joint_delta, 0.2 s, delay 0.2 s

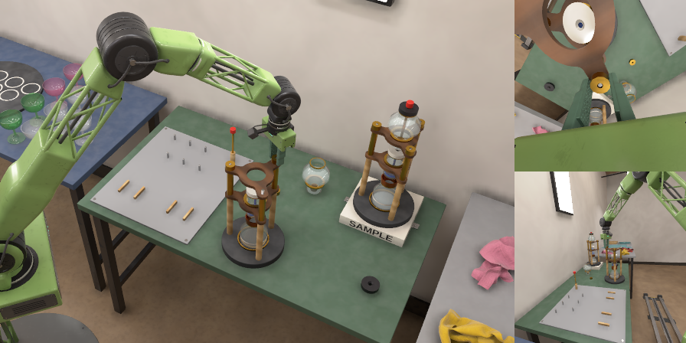R joints 2 34 92 0 54 168, 880 -22 318, 0 0 -100, -18 98 0, 29. Torso joints 571. Base. Camera 293 -1223 1556, 29 66 -69, 93 -37 4

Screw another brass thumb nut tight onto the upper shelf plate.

R500500499500501480510 B500500500
